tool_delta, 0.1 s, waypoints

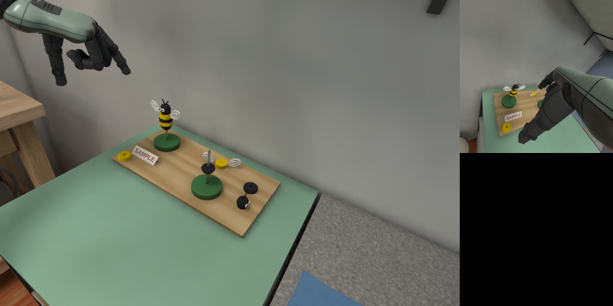R -272 223 545, 14 97 22, 95 -19 24, 81, tips 20 -12 148, 19 122 149, 8 53 90, -13 48 80. Base. Camera 495, 6 60 80, 99 -11 0

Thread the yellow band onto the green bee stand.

R506508512495509457477t500515501i500479501m500500500r500500499 B500500500
